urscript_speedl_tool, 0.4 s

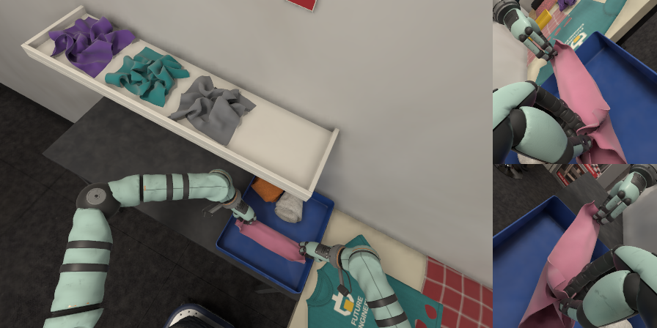R 292 854 121, -4 100 1, -84 -4 55, 0, tips 13 36 103, 17 48 105, 3 47 104. L 89 854 227, 3 100 -2, -93 4 37, 0, tips 13 -35 103, 17 -48 105, 3 -48 105. Base. Camera 1776, 10 89 45, 99 -12 0

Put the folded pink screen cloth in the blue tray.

speedl(in_tool([-0.079, 0.008, 0.065, 0.00, 0.00, 0.00]), a=5) # right
rq_move(254) # right
set_thumb([0.000, 0.000, 0.000]) # right
set_index([0.000, 0.000, 0.000]) # right
set_middle([0.000, 0.000, 0.000]) # right
speedl(in_tool([-0.080, -0.004, 0.068, 0.00, 0.00, 0.00]), a=5) # left
rq_move(255) # left
set_thumb([0.000, 0.000, 0.000]) # left
set_index([0.000, 0.000, 0.000]) # left
set_middle([0.000, 0.000, 0.000]) # left
set_base([0.000, 0.000, 0.000])
